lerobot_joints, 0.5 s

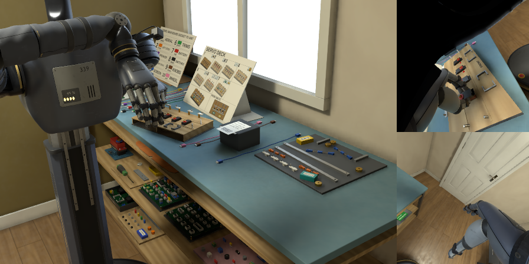R joints 113 8 -86 108 77 -96 99, 435 72 1168, 0 0 -100, 100 0 0, 96, tips 15 -12 123, 21 106 124, 4 106 125, -13 107 122, -28 104 102. L joints -55 -1 126 58 78 -112 -109, -334 454 873, 3 0 -100, -95 -31 -3, 16, tips 15 -30 124, 24 -60 126, 6 -61 125, -10 -43 56, -22 -42 51. Torso joints 728. Base. Camera 1358 -330 1544, -79 46 -40, 52 85 -5
{"right_j1.pos": 113.0, "right_j2.pos": 7.8, "right_j3.pos": -86.0, "right_j4.pos": 108.4, "right_j5.pos": 77.5, "right_j6.pos": -96.3, "right_j7.pos": 99.4, "right_grip.pos": 100, "right_thumb_x.pos": 14.9, "right_thumb_y.pos": -12.0, "right_thumb_z.pos": 123.1, "right_index_x.pos": 21.1, "right_index_y.pos": 105.7, "right_index_z.pos": 124.2, "right_middle_x.pos": 3.9, "right_middle_y.pos": 106.3, "right_middle_z.pos": 125.3, "right_ring_x.pos": -12.6, "right_ring_y.pos": 106.7, "right_ring_z.pos": 121.6, "right_little_x.pos": -28.2, "right_little_y.pos": 104.4, "right_little_z.pos": 102.2, "left_j1.pos": -55.0, "left_j2.pos": -1.3, "left_j3.pos": 125.9, "left_j4.pos": 58.4, "left_j5.pos": 78.4, "left_j6.pos": -112.3, "left_j7.pos": -109.4, "left_grip.pos": 16, "left_thumb_x.pos": 15.5, "left_thumb_y.pos": -29.7, "left_thumb_z.pos": 124.1, "left_index_x.pos": 24.0, "left_index_y.pos": -59.7, "left_index_z.pos": 125.7, "left_middle_x.pos": 6.2, "left_middle_y.pos": -60.8, "left_middle_z.pos": 125.4, "left_ring_x.pos": -9.9, "left_ring_y.pos": -43.1, "left_ring_z.pos": 55.8, "left_little_x.pos": -21.8, "left_little_y.pos": -41.9, "left_little_z.pos": 50.7, "t1.pos": 727.7, "forward.pos": 0.0, "left.pos": 0.0, "turn_left.pos": 0.0}

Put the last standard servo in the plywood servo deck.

{"right_j1.pos": 113.1, "right_j2.pos": 7.8, "right_j3.pos": -85.9, "right_j4.pos": 108.3, "right_j5.pos": 77.6, "right_j6.pos": -96.3, "right_j7.pos": 99.3, "right_grip.pos": 100, "right_thumb_x.pos": 14.9, "right_thumb_y.pos": -12.0, "right_thumb_z.pos": 123.1, "right_index_x.pos": 21.1, "right_index_y.pos": 105.6, "right_index_z.pos": 124.3, "right_middle_x.pos": 3.9, "right_middle_y.pos": 106.3, "right_middle_z.pos": 125.3, "right_ring_x.pos": -12.6, "right_ring_y.pos": 106.7, "right_ring_z.pos": 121.6, "right_little_x.pos": -28.2, "right_little_y.pos": 104.3, "right_little_z.pos": 102.2, "left_j1.pos": -55.5, "left_j2.pos": -1.7, "left_j3.pos": 121.6, "left_j4.pos": 56.0, "left_j5.pos": 80.5, "left_j6.pos": -108.7, "left_j7.pos": -111.6, "left_grip.pos": 1, "left_thumb_x.pos": 16.5, "left_thumb_y.pos": -41.5, "left_thumb_z.pos": 121.0, "left_index_x.pos": 22.7, "left_index_y.pos": -53.6, "left_index_z.pos": 123.4, "left_middle_x.pos": 5.7, "left_middle_y.pos": -56.7, "left_middle_z.pos": 123.9, "left_ring_x.pos": -10.0, "left_ring_y.pos": -43.3, "left_ring_z.pos": 55.7, "left_little_x.pos": -21.1, "left_little_y.pos": -41.1, "left_little_z.pos": 51.3, "t1.pos": 727.0, "forward.pos": 0.1, "left.pos": 0.0, "turn_left.pos": 0.0}
